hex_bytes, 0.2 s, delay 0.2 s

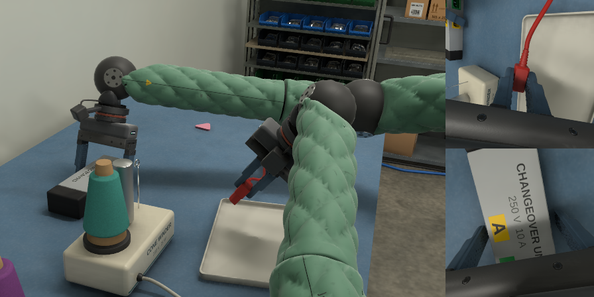R -224 507 966, -12 94 -31, -93 0 37, 94. L 65 434 827, -53 81 25, 76 59 -28, 18. Camera 529, 2 40 91, 100 -5 0

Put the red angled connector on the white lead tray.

8517F56CC7ED7FA7F818F7BA876860800800800FF0
